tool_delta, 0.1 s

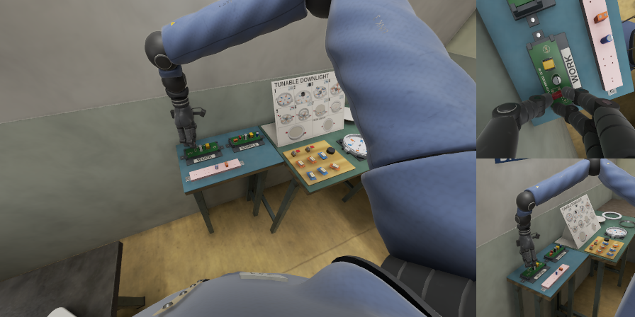R -207 480 535, 2 100 -4, -5 -4 -100, 5, tips 0 -16 176, 15 19 179, -15 6 176. Camera 555, 0 74 67, 100 0 0

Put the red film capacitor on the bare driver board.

R496497517500500506495t500507497i500492497m500500500
